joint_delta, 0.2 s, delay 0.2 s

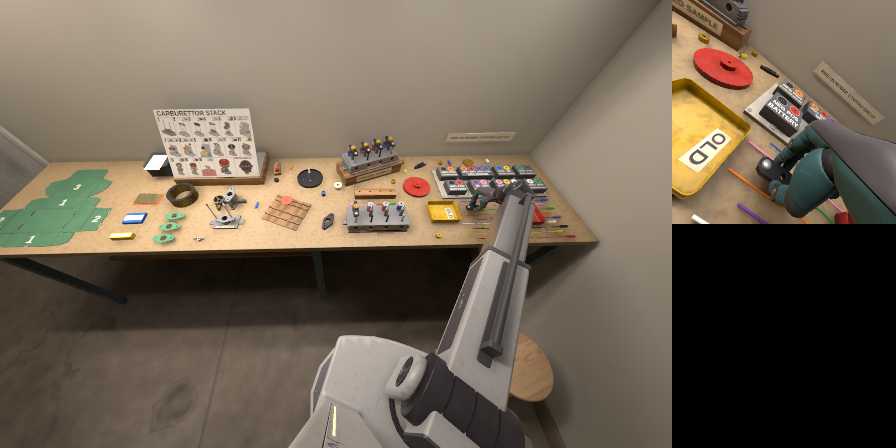R joints 18 81 267 27 -54 -48, 850 -174 896, -1 1 -100, 94 34 0, 19, tips 15 29 122, 24 63 123, 7 64 123, -8 29 69, -16 30 60. Torso joints 709. Base. Camera 23 195 1678, 54 20 -82, 34 -94 0

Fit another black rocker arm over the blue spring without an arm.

R493561492558345336485t502517495i499491498m499491497r500499496l500501497 B500500500
